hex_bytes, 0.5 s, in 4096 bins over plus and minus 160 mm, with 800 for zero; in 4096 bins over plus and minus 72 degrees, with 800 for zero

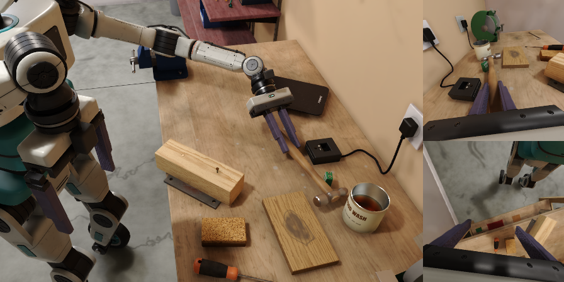R -219 493 387, 0 100 0, 30 0 95, 128. L 218 710 720, 36 49 -79, -91 0 -42, 28. Camera 754, 0 69 72, 100 1 0

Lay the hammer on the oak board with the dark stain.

8008008008008008000008FF80E76B802818800E10
